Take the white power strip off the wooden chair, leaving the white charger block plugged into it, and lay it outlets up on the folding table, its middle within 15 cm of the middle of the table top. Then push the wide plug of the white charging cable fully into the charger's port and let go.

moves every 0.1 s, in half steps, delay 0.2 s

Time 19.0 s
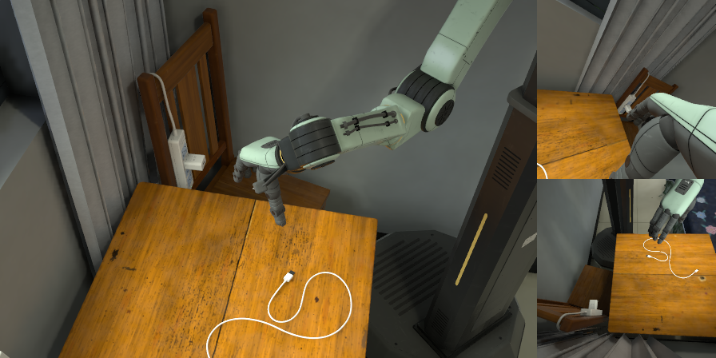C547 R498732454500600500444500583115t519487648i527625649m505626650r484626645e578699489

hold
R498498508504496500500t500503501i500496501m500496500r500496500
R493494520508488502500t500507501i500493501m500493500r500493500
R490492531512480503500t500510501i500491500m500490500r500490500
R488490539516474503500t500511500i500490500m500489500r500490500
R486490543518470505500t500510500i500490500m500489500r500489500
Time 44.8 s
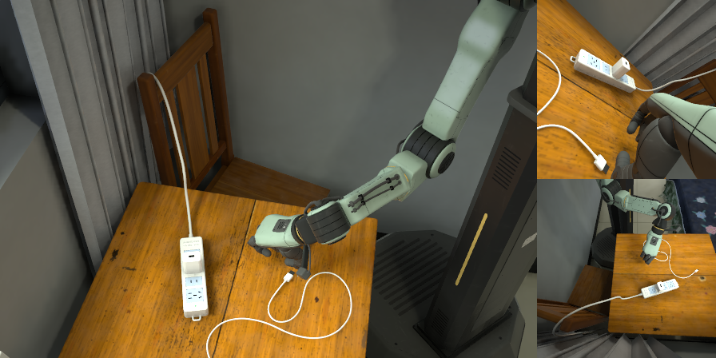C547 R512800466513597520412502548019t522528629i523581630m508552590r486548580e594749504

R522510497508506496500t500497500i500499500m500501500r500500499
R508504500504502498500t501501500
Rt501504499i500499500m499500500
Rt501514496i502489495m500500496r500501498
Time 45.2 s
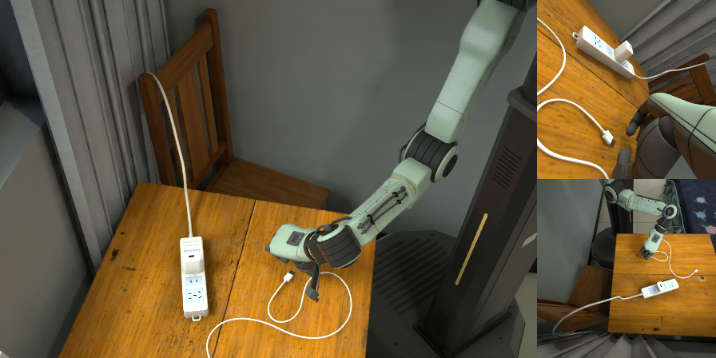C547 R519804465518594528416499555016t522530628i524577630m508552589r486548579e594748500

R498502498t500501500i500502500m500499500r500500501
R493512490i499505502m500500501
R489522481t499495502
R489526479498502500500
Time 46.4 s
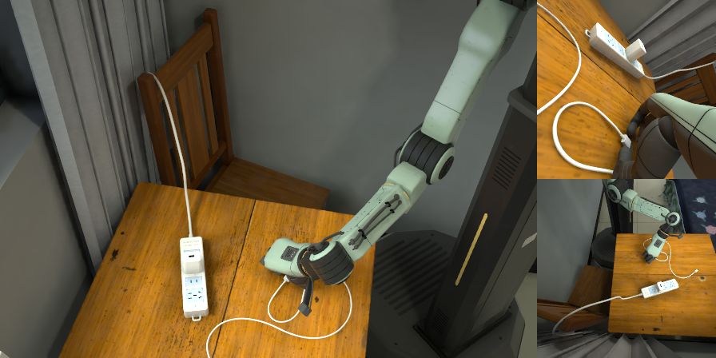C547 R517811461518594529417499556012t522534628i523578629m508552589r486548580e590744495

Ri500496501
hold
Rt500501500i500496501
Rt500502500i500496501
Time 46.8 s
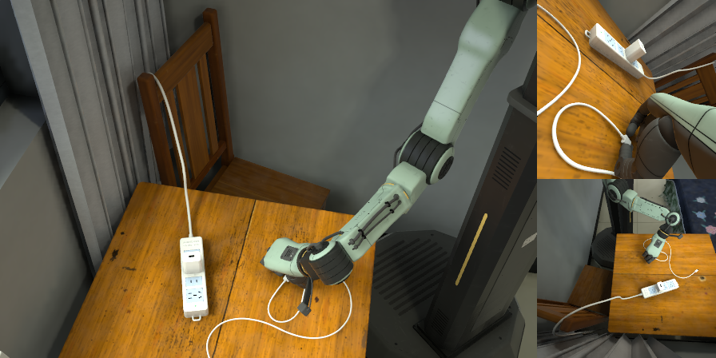C547 R516811461518594528417499556005t522539628i524575629m508552589r486548580e590745495

hold
Rt500503500i500496501
Rt501499500i500501501
Rt501504498i501496499m500500499r500500498
Rt502509495i502492496m500500496r500500496
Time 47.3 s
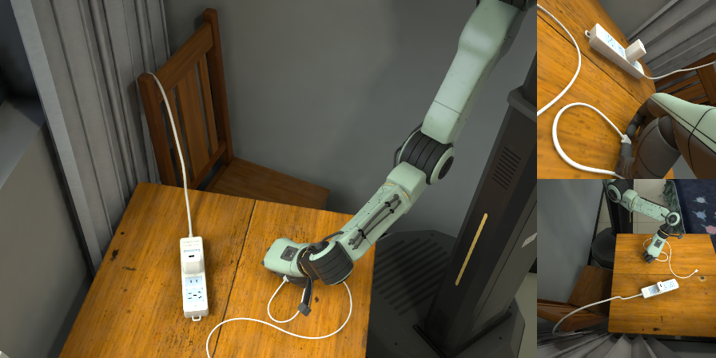C547 R516811461518594528417499555002t522540629i524571630m508552589r486548580e590745495

Rt502513493i502488494
R504504500m500500496r500500496
R504490500t502513494i502488495m500500496r500500497
R502472500m500500496r500500497
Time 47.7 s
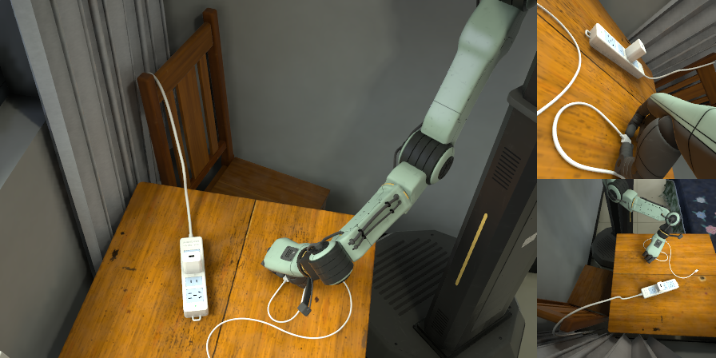C547 R516812461518594528417500555002t522541628i525571629m508552586r486548576e590745495

R500456500t501512494i502489495m500500496r500501497
R500454502t501508496i501493497m500500496r500501497
R500462502t501506497i501495498r500501497
R500472500i501495498m500500497r500501497
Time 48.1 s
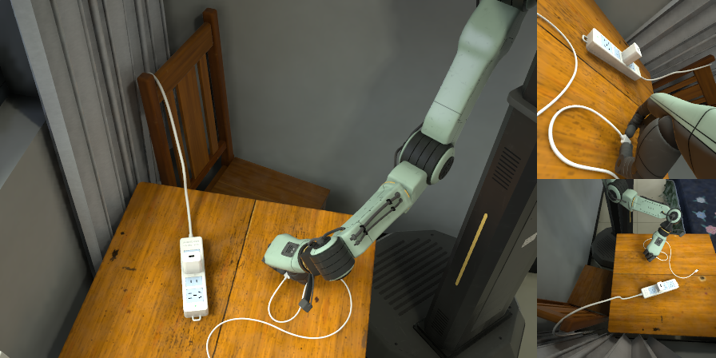C547 R517806461519594528417500555001t522541628i525570630m508553581r486548573e590745496

R500486500m500501497
Rt500507497i500494497r500501498
R500500500t501507497m500501499r500502499
Rr500502499
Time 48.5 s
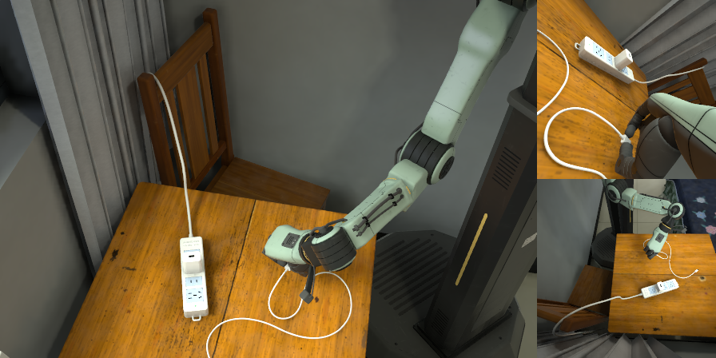C547 R517800461519594528417500555002t522541628i525570630m508553577r486550569e591745496

hold
R498498500498500500500
R486492501490498501500
R472484502482494503500
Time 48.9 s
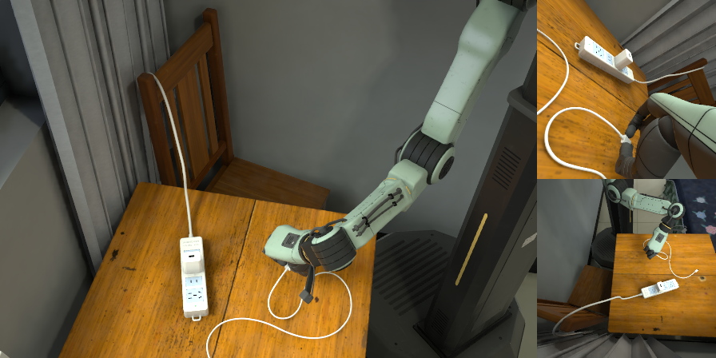C547 R517800461519594529417500555002t522541629i524570630m508554576r486552568e591745496

R458476504474492505500
R448472503468490506500
R446472505464490506500
R446472505464490506500
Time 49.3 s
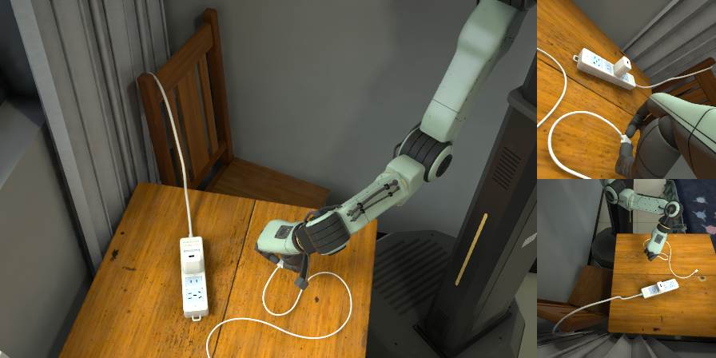C547 R511797461516597517415505552002t522541629i524570630m508554576r486552567e590746500

R444472505466490506500t501508497i501492497
R444472505466490506500i501493497
R446472503463490508500t501509496i501492496
R446474503463490508500t501511495i502491495
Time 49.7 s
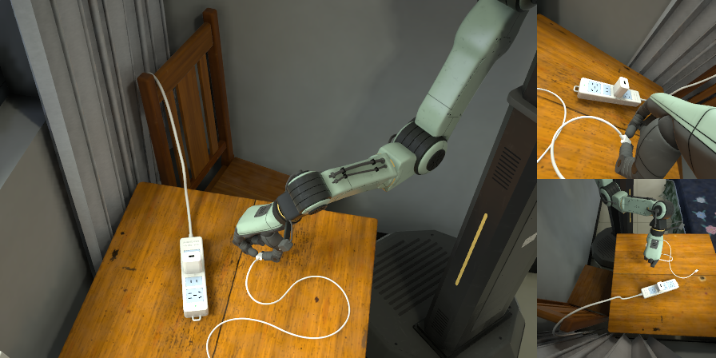C547 R498791461512599492410514542002t522541629i524570630m508554576r486552567e588748507

R446476505466490506500t501512494i502489494
R444474505464490506500t502514493i503488493
R442474503464490506500t502515492i502487492
R444476503464490506500
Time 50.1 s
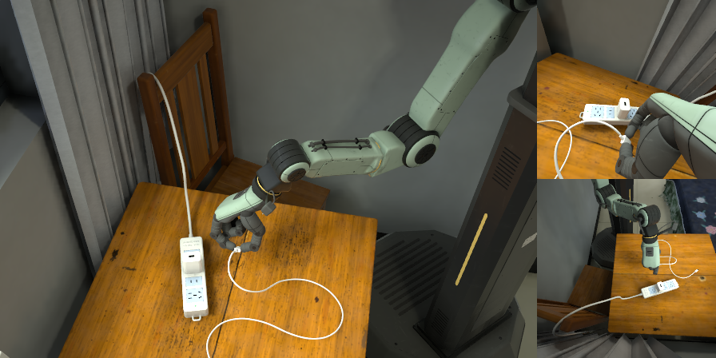C547 R486785461509594467407519530002t522541629i524570630m508554576r486552567e585748513

R444476503464490506500t502516492i502486492
R444476503464492506500
R446478503466492506500
R448478503468492506500
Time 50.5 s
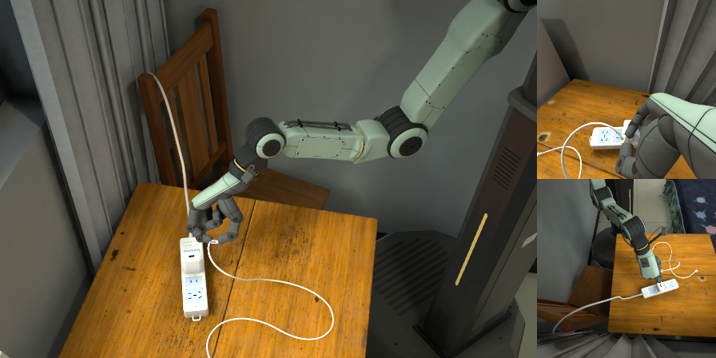C547 R475779460508584446404521518002t522541629i524570630m508554576r486552567e578746518

R458482502474494505500
R470488502482496503500
R486496499490498501500
Rt502512494i502490495
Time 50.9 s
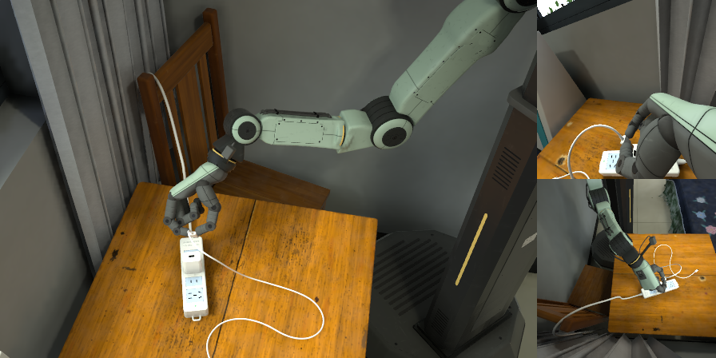C547 R462773460509567426402520506002t521541629i524570630m508554576r486552567e571743522

Rt502508496i501493497m500501499r500500499
hold
hold
hold
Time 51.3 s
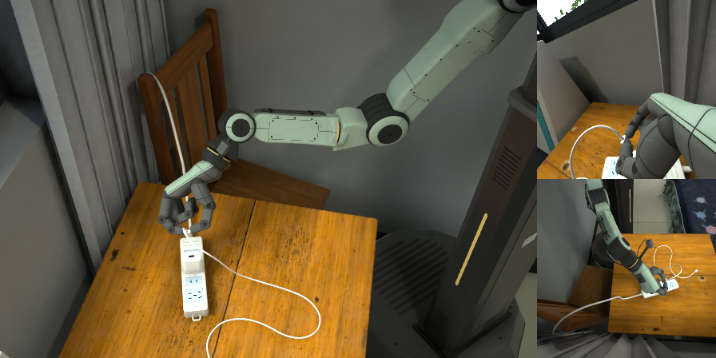C547 R460772460510563423402519504002t522541629i524570630m508554576r486552567e569742522

hold
R500504500
R500518502e500518500
R500534502e500536500
